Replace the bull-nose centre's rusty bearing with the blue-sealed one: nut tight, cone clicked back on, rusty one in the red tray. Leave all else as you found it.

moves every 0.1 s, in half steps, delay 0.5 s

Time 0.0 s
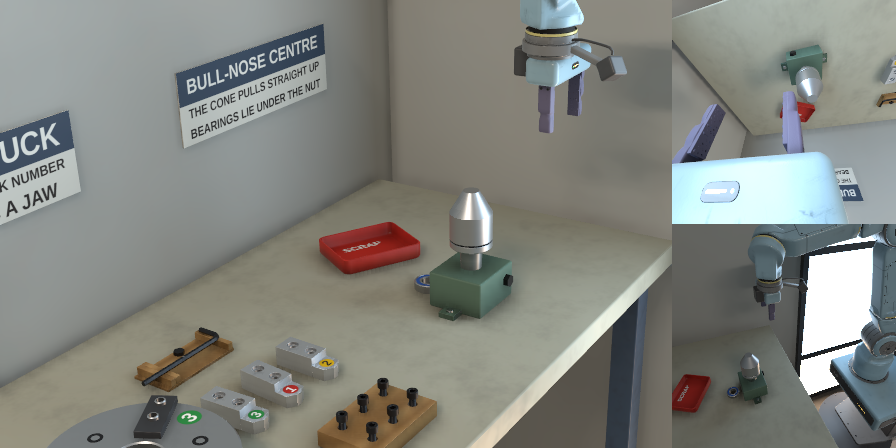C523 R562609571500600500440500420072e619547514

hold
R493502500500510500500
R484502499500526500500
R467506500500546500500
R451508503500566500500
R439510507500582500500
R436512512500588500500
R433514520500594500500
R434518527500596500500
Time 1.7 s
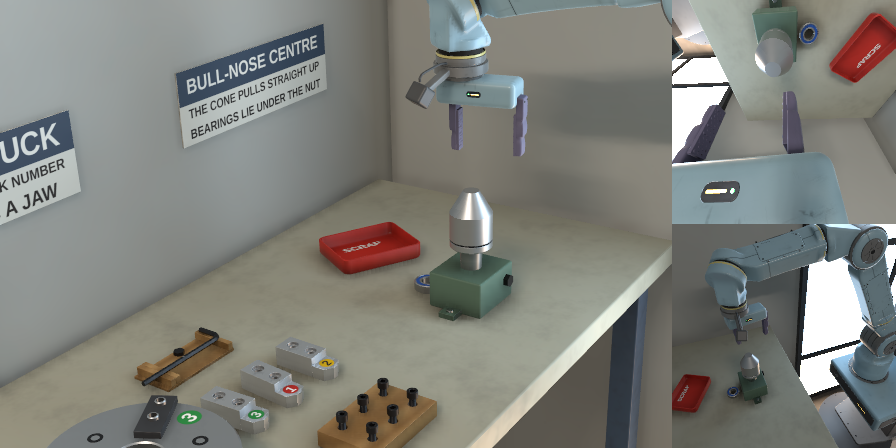C523 R534618581501600500421501561072e594558527

hold
hold
R500502500
R502518501
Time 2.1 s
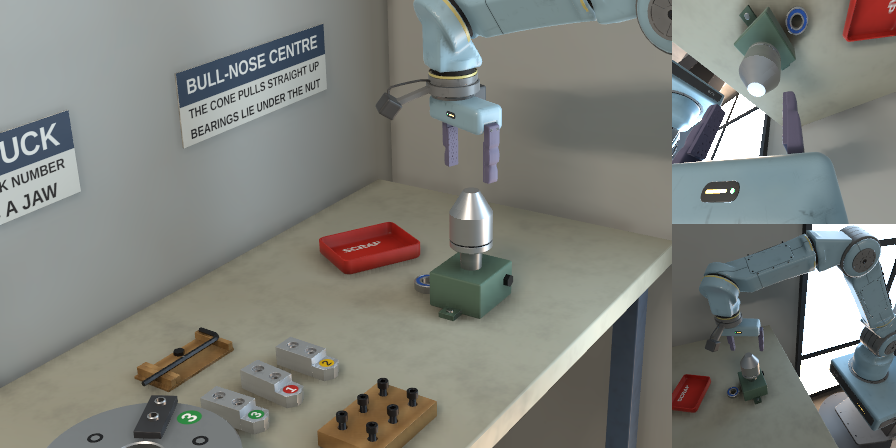C523 R534625585501600500455500589072e591560528

R504540500501498503500
R504558498
R502566497500500500500
R499564497
R502554497
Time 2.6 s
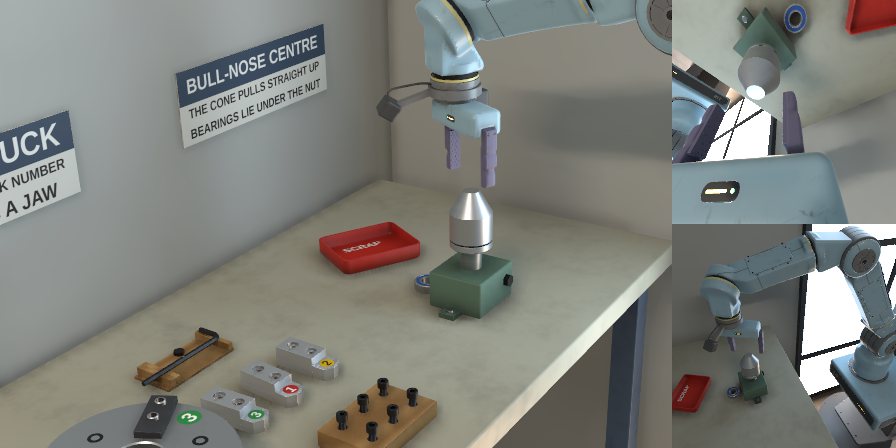C523 R534625585501600500457500590072e591560528

R503536495
R502522497
R501510498
hold
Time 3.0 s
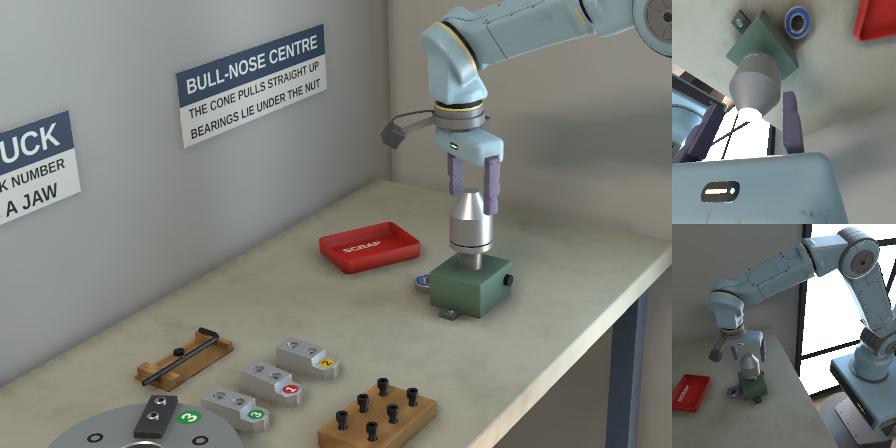C523 R535636585500600500457500590072e589561529

hold
R500500500500500500460
R500500500500500500460
R500500500500500500460
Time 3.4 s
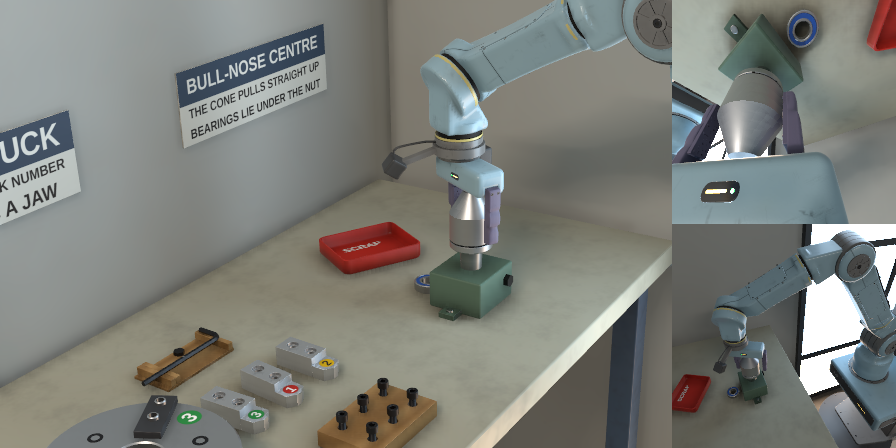C523 R535646584500600500457500590072e587563530

R500500500500500500460
R499500502500500500490
R499500502500500500490
R499500502500500500490
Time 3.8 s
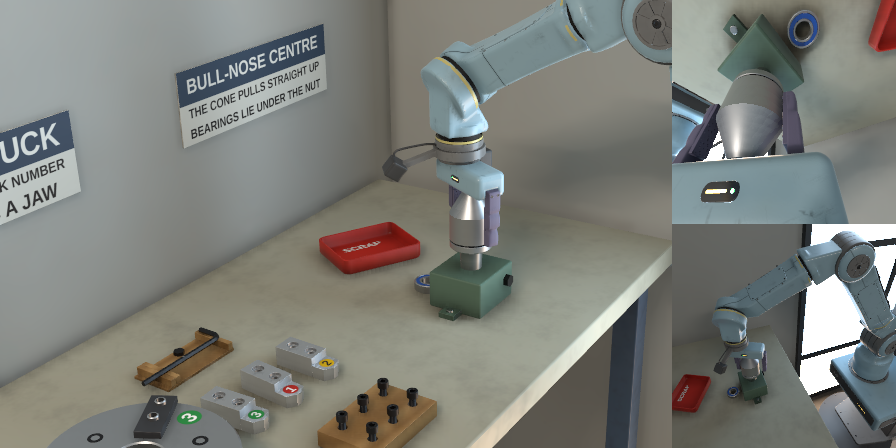C523 R535646584500600500457500590061e587563530

hold
hold
hold
hold
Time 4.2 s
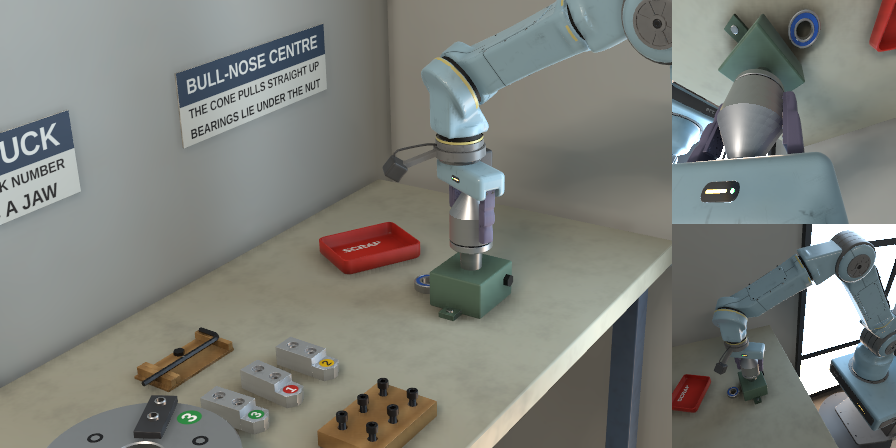C523 R535646584500600500457500590057e587562530

R501492498
R502484497
R503476495
R502468497
R501466498
R501472498
R500460500
R500448500
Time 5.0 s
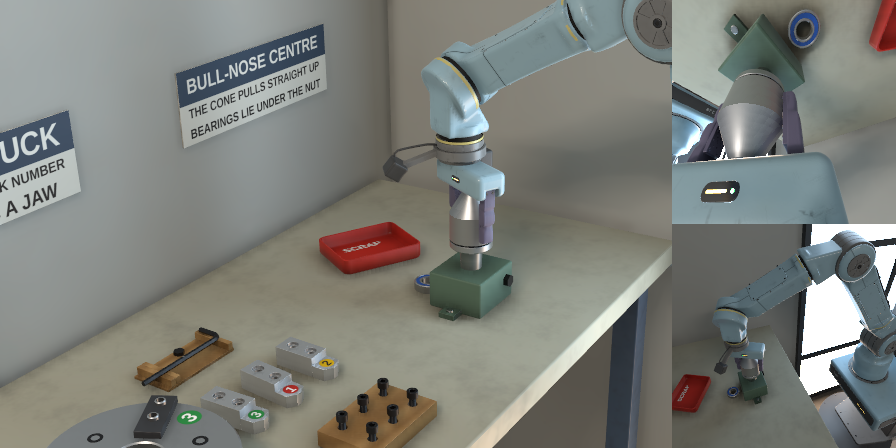C523 R535646584500600500457500590057e588562529

R500450500
R500456500
R500474500
hold
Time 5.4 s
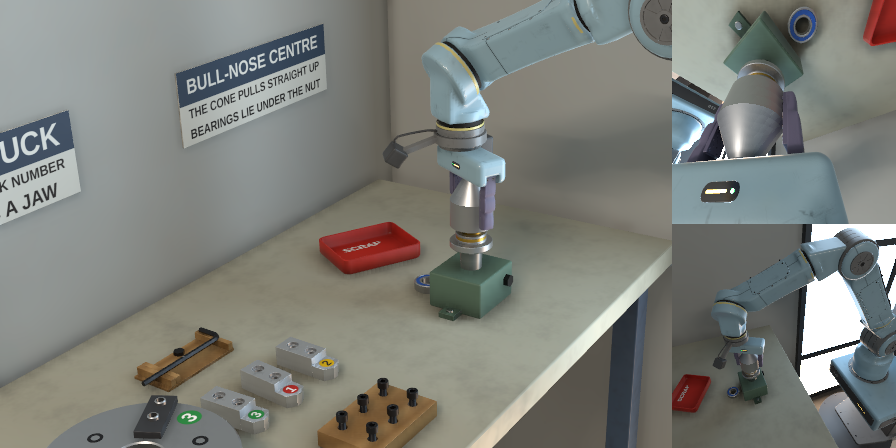C523 R535640583500600500457499590057e589561528

R500498500
hold
R502494501
R510484511
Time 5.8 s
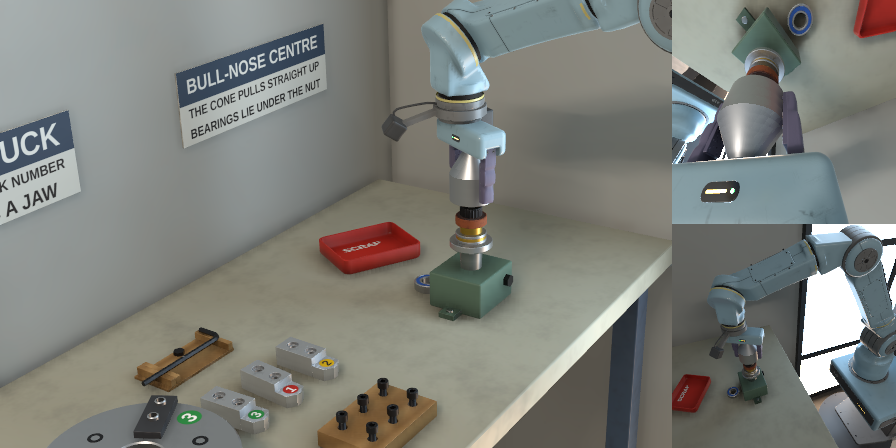C523 R535629584500600500457499590057e591559527

R522480525498500499500
R541500547
R557530567
R566554576
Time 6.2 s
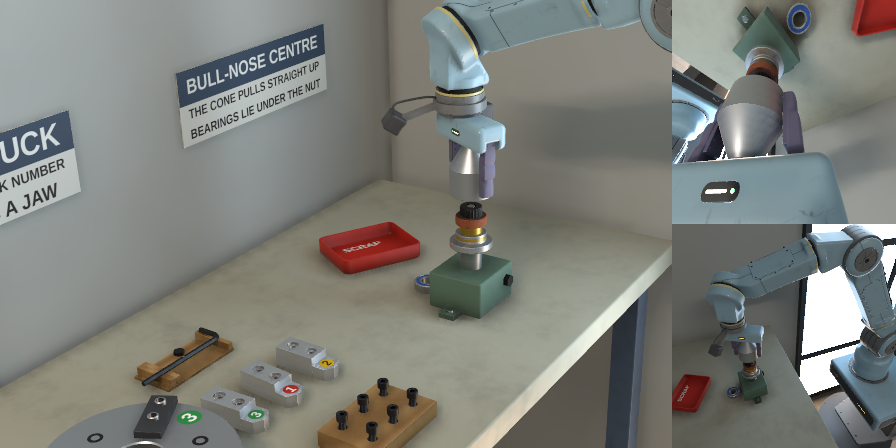C523 R535629584500600500457499590057e591559527

R564564575
R560580570
R549590557
R537598539e496532552
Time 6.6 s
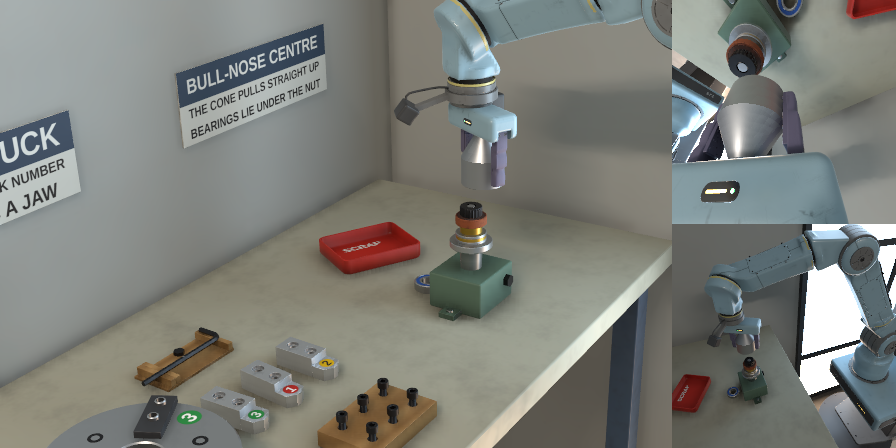C523 R543631593500600500457500590057e593560531

R522596525
R511580512
R503558502
R501532498
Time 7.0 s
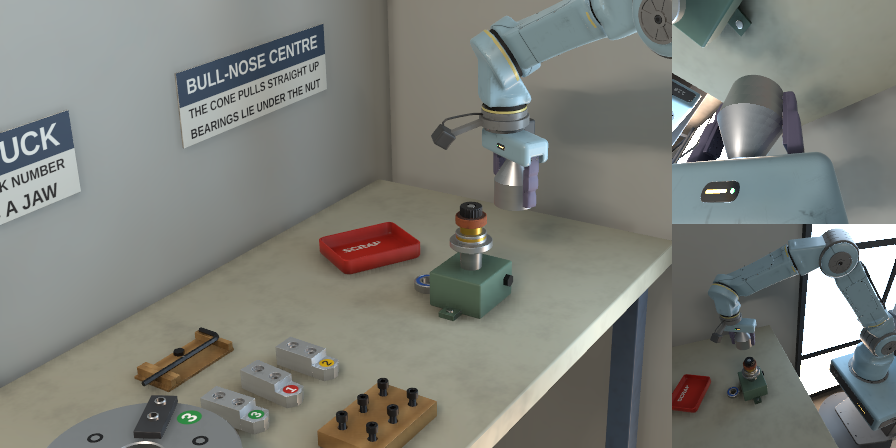C523 R555646607500600500457500590057e593564540

R499522497500500500514
R499510497
hold
hold
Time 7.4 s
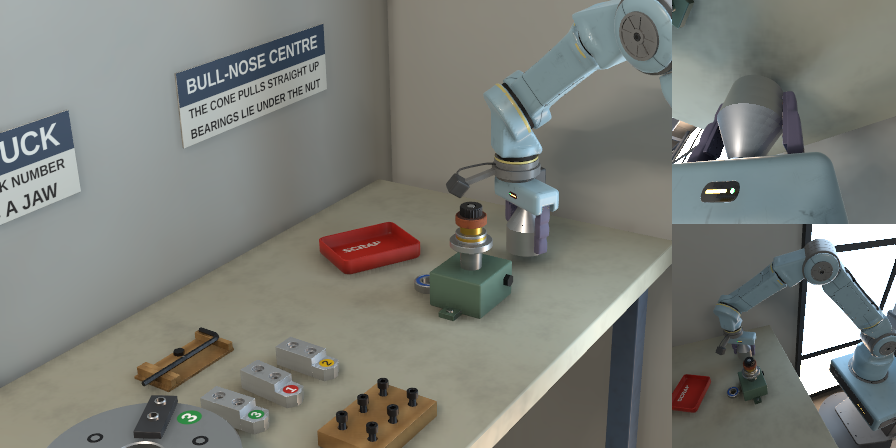C523 R559666612500600500457500590057e591572550

hold
hold
R498480503
R496454507
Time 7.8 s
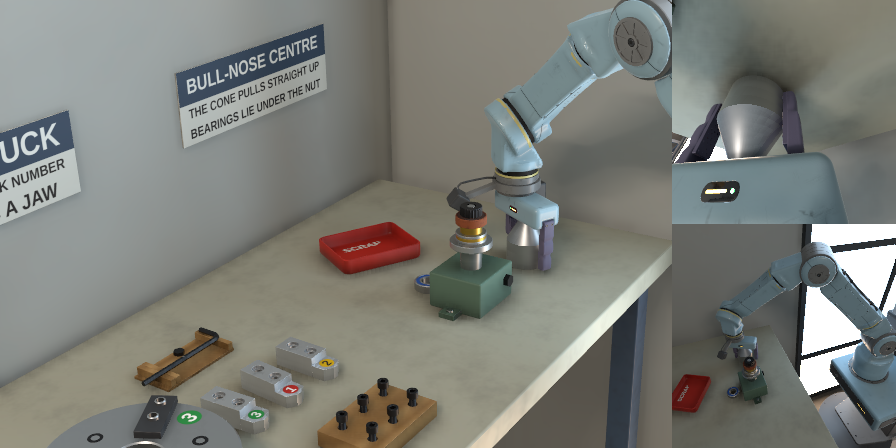C523 R559669612500600501457499590071e590573551

R499422506500502500500
R500404500500510500470
R504400490500546500500
R504408479500582500500
R497422463500598500500
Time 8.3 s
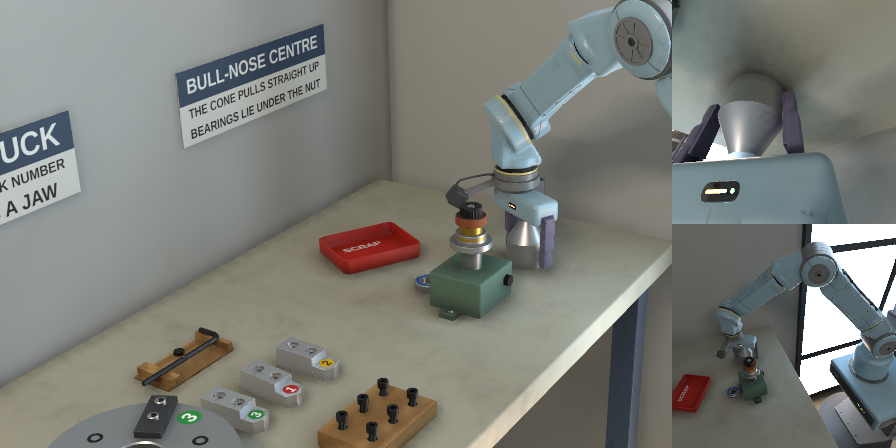C523 R559666613500600500457500590071e590573551

R488432448500600500500
R478442437500596500500
R471448430500594500500
R466454427500592500500e502478440
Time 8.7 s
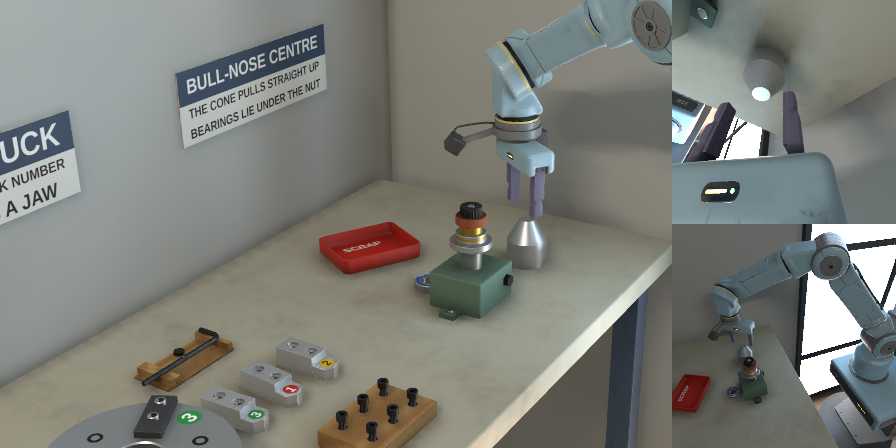C523 R559646612500600500479500598051e593567544

R461462426500588500500
R460470428500584500500
R466486441500566500500
R478504463498546499500e477502465
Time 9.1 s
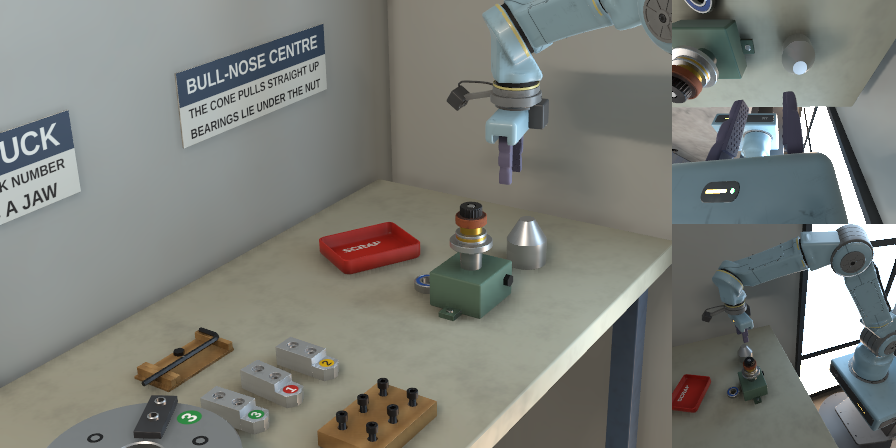C523 R556632600500600500550500587041e592561531

R484514476498536499500e457514459
R483516475500532500500e440524449
R488518481500530500500e437530449
R494522487500528500500e439534457
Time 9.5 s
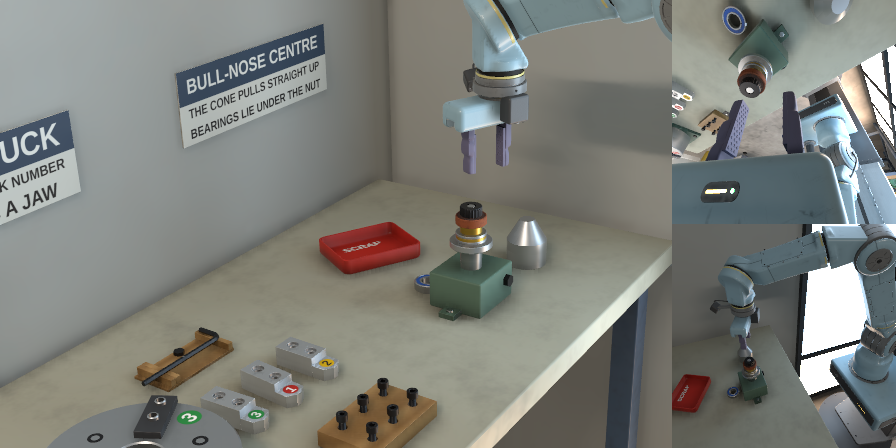C523 R547624583500600500593500536041e592556516

R498516496500518500500e462524474
hold
R502502501
hold
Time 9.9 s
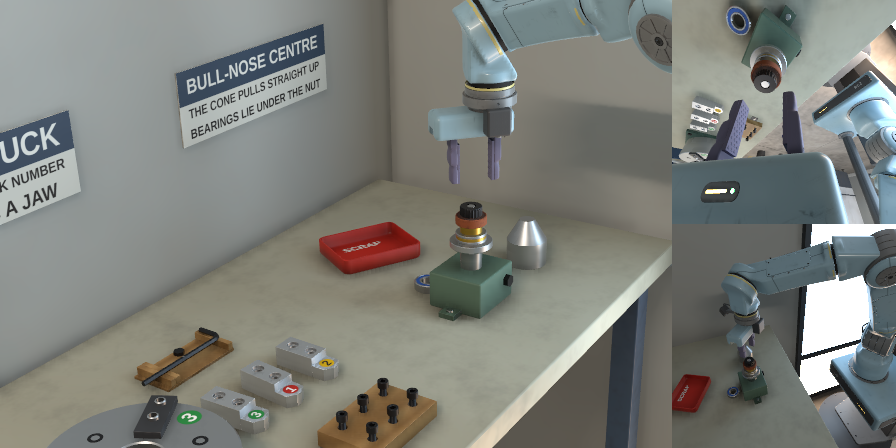C523 R544628578500600500599500511041e581561507

hold
hold
R498520499e481512493
R495540497e465526488
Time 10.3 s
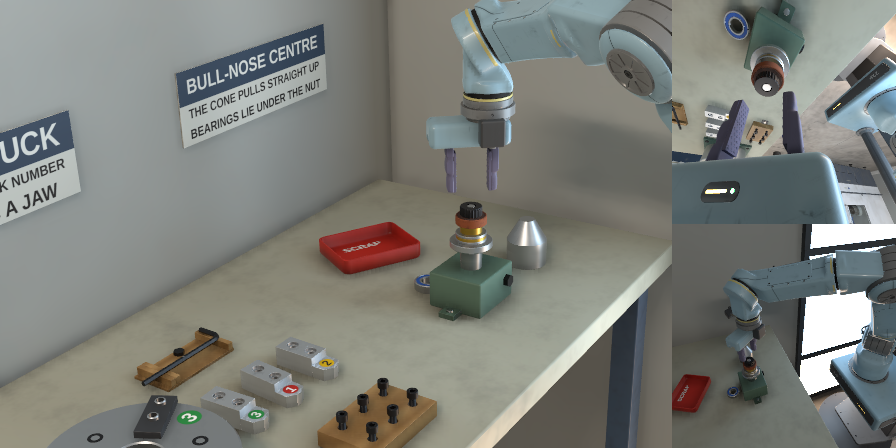C523 R544630577500600500600500503041e576564503

R489542498e464528489
R493530500e473522495
R494516501e486512496
hold
hold
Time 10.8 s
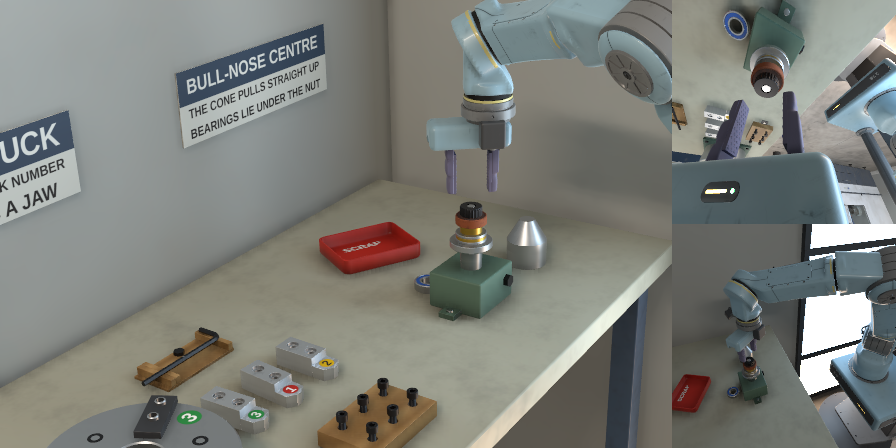C523 R543633577500600500600500503041e572567502

R500498500500500500460
R500498500500500500460
R500500500500500500461
hold
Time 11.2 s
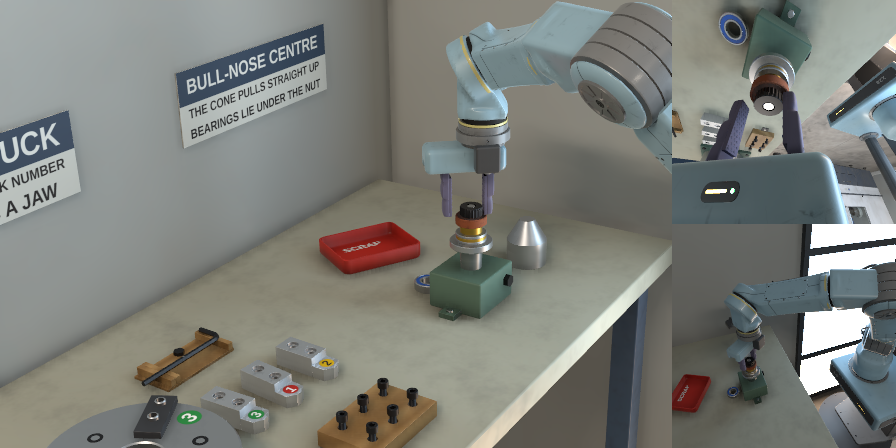C523 R542638577500600500600500503041e568570501

hold
hold
hold
hold
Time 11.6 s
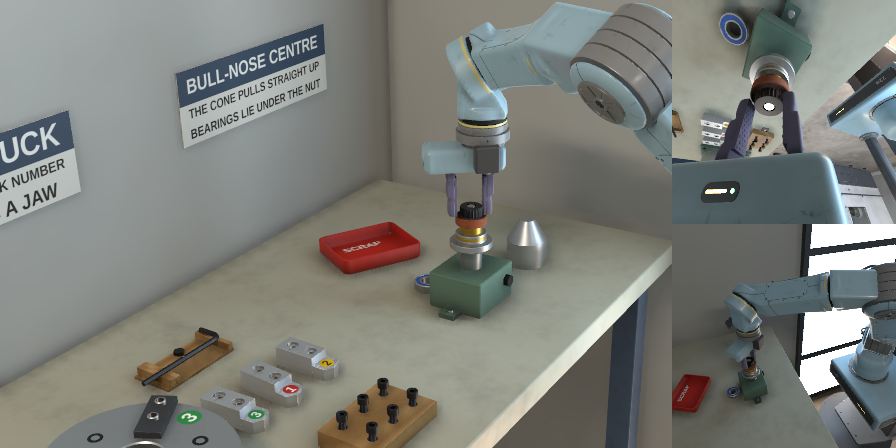C523 R542638577500600500600500503029e568570501

R501500503500476500500e494506499
R499500506500448500500
R496498510500420500500
R494498513500396500500
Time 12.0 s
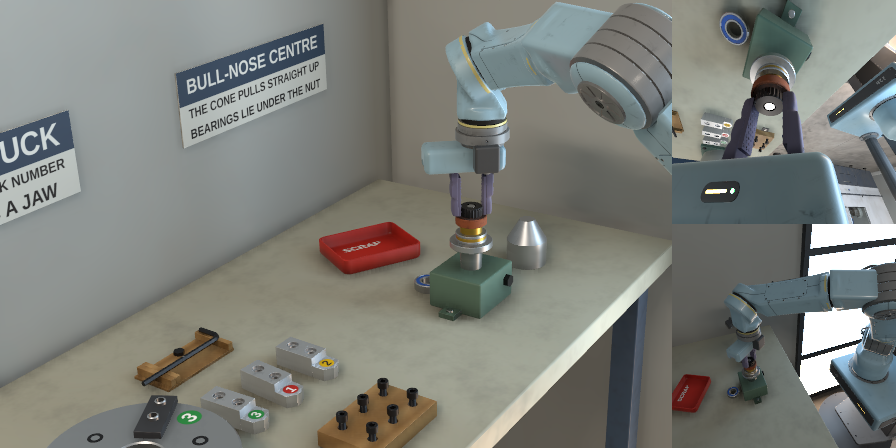C523 R542638577500600500600500503028e568570501

R491498511500382500500
R489498510499380502500
R487498506499382502500
R486498503499382502500
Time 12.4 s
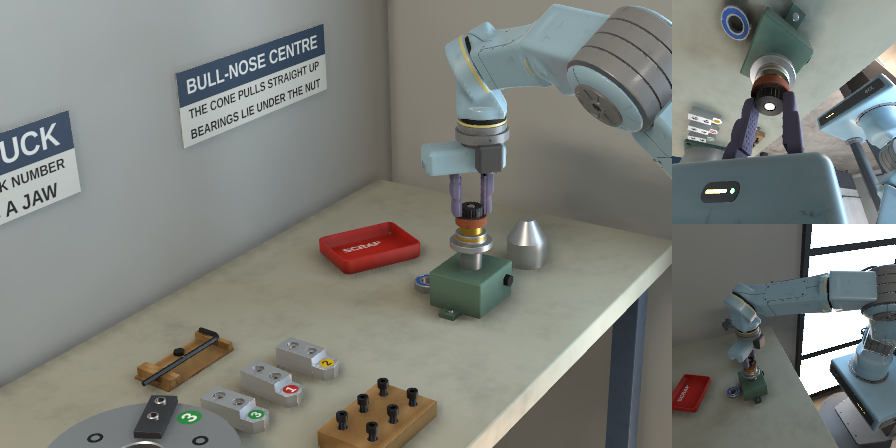C523 R542638578500600500598500520028e568570502

R484498499499382502500
R486498496499384502500
R485498493497384501500
R487498490498382499500
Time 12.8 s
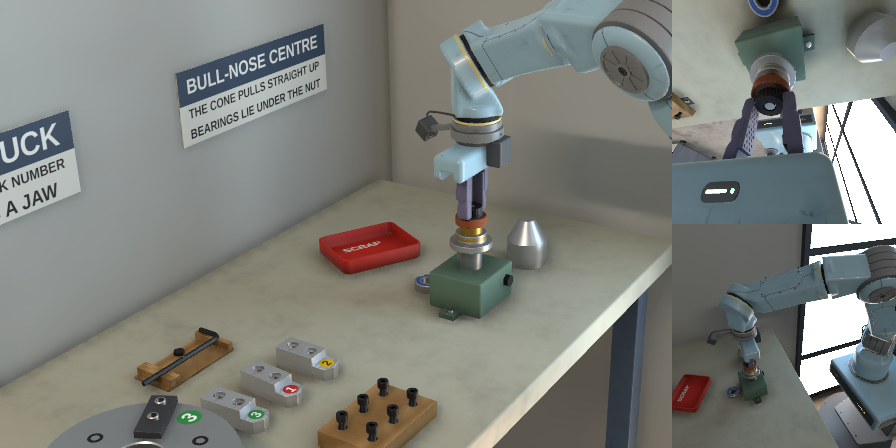C523 R540638580500600500551500586027e576565510

R490498486497380501500
R493498484497384501500
R496498483498386499500
R499498483498386499500
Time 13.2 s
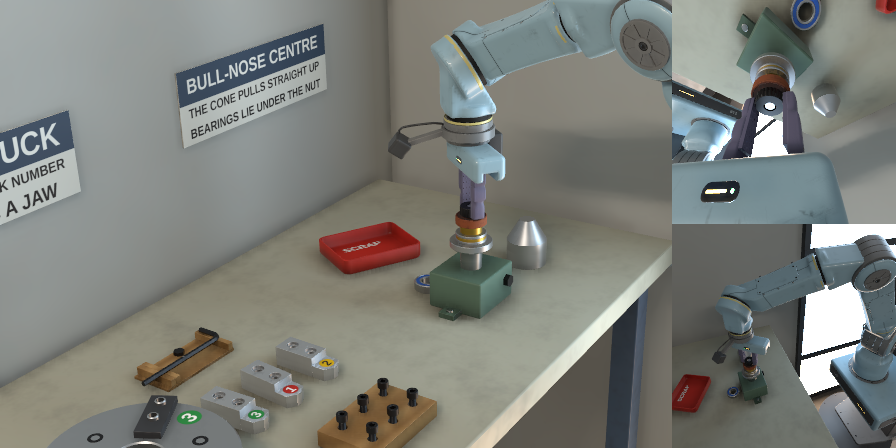C523 R537638580500600501456499590027e583562517

R503498483498386499500
R506498483498388499500
R510498485498392499500
R511498486498392499500
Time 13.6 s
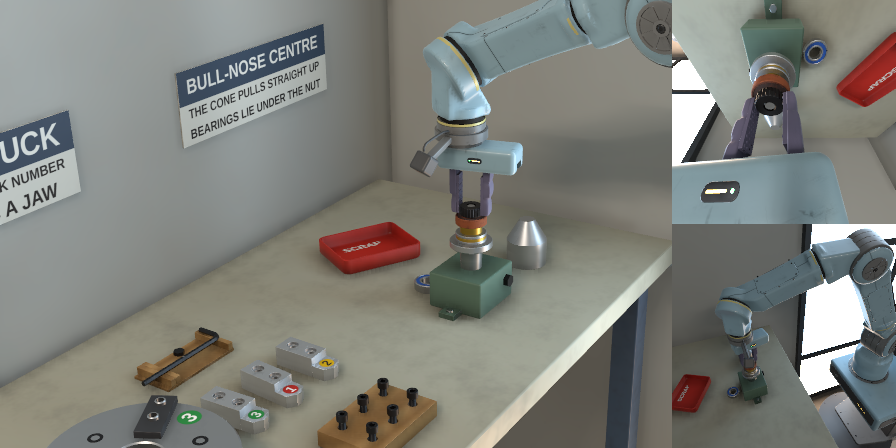C523 R535638578500600500403500522027e588560521

R514498490499392497500
R514498492501392498500
R517498496500394500500
R515498498500396500500
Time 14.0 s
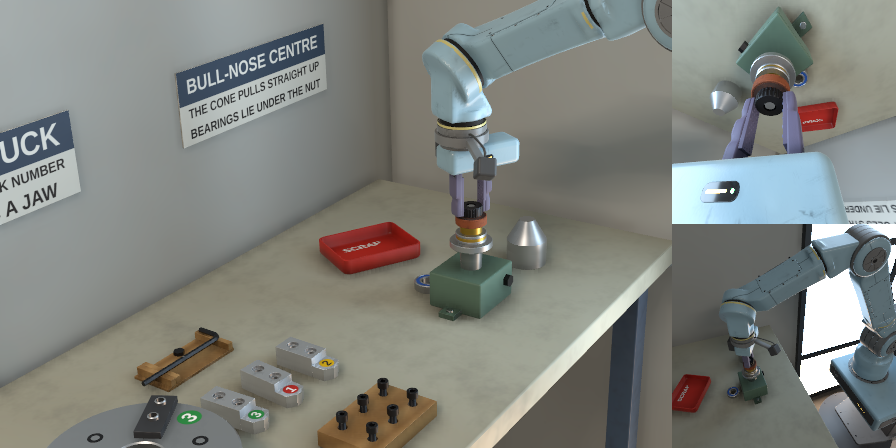C523 R535638576500600500413500450027e592558523

R516498501501398498500
R514498504500396500500
R515498507500396500500
R511498509500398500500
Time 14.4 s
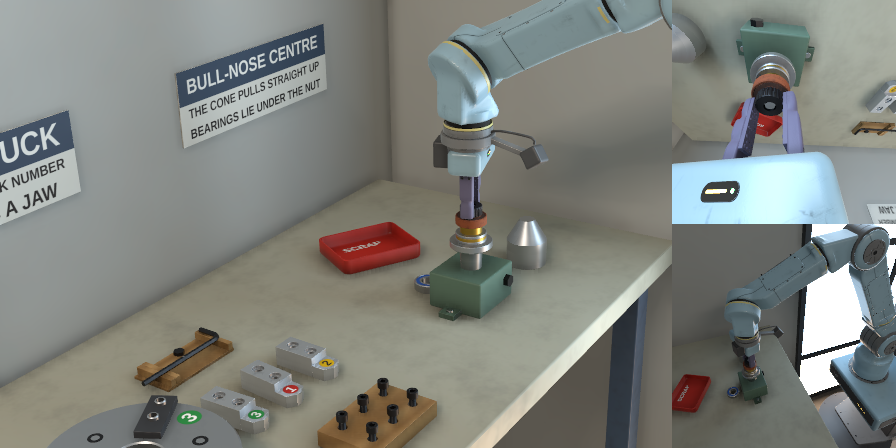C523 R537638574500600500477500403027e596557526

R510498511500400500500
R507498511500398500500
R506498513500396500500
R501498513500404500500
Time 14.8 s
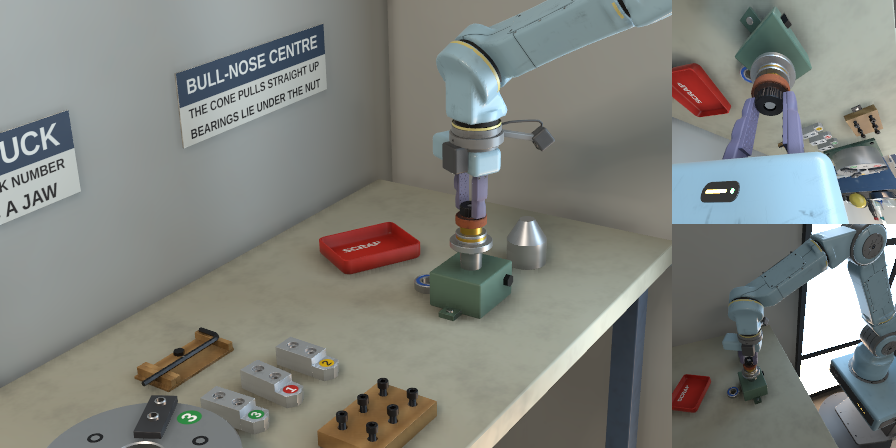C523 R540638574500600500552500415027e601556528

R501498510500424500500
R500498507500450500500
R500498504500476500500
hold
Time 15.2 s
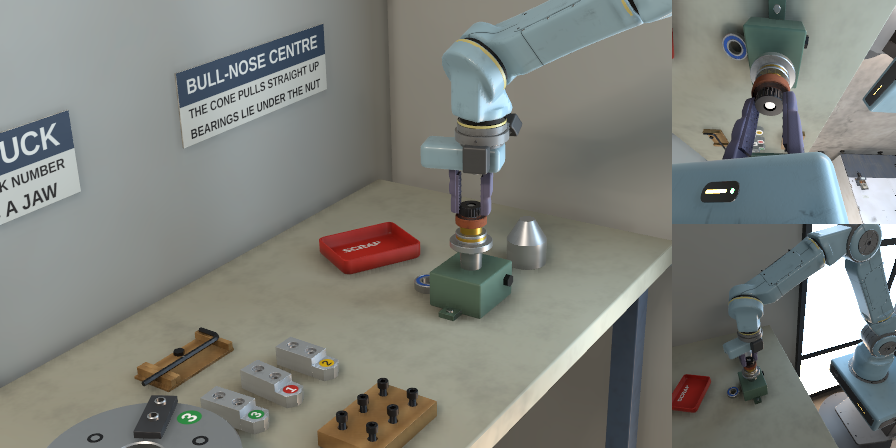C523 R542638576500600500597500475027e604556532

hold
R502498501500502500514
R504500500500506500500
R508500498500526500500
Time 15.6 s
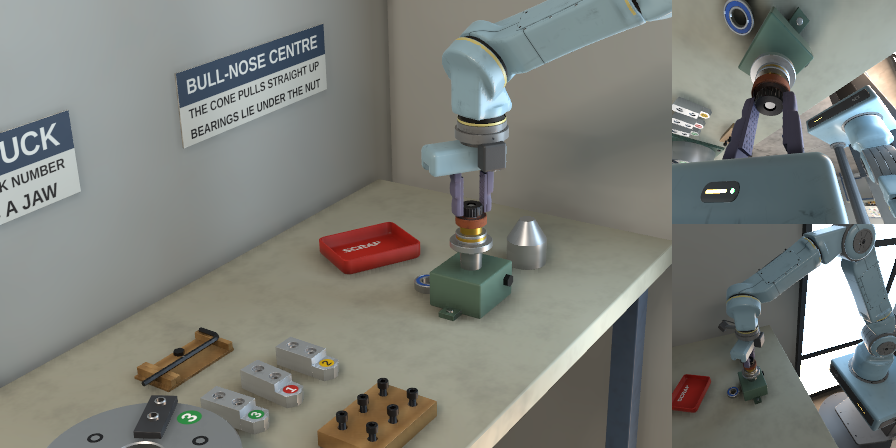C523 R542638578500600500595500531027e605557535

R510500492500548500500
R506500487500572500500
R501502484500592500500
R496502483500600500500
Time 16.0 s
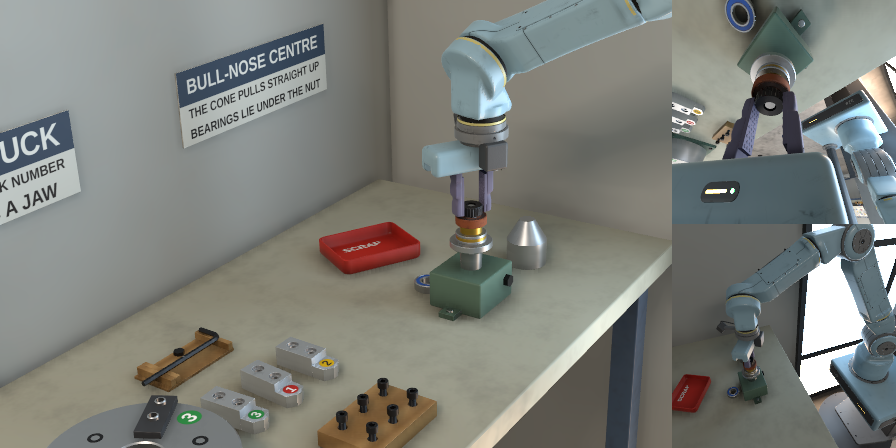C523 R542638578500600500594500534031e605557536

R493498484500602500500
R491498485500602500500
R487500487500604500500
R485502490501604498500
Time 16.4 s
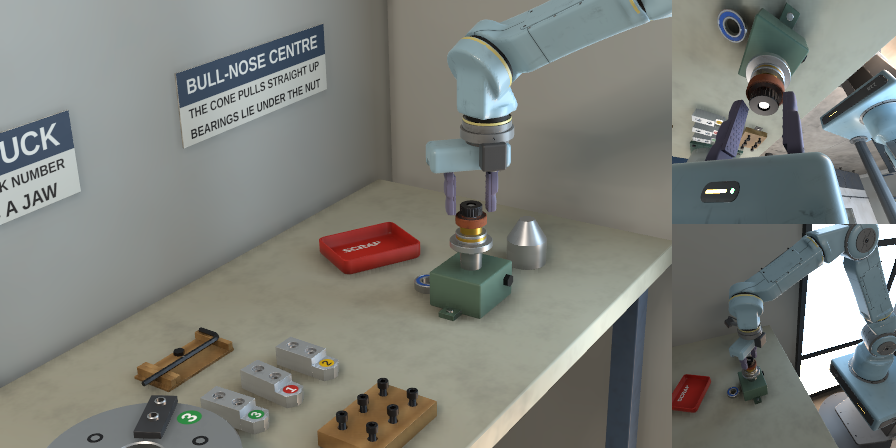C523 R543637577500600500600500502042e605556533

R484502492501602498500
R482500496500604500500
R483498501500604500500
R483500504500606500500
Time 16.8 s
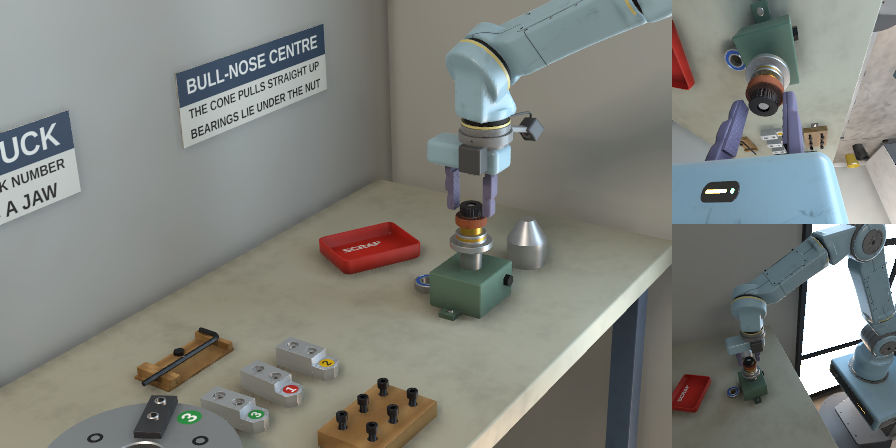C523 R542638573500600500567500426042e602555528

R482500506500608500500
R485500509500608500500
R486502515500608500500
R489500517500612500500
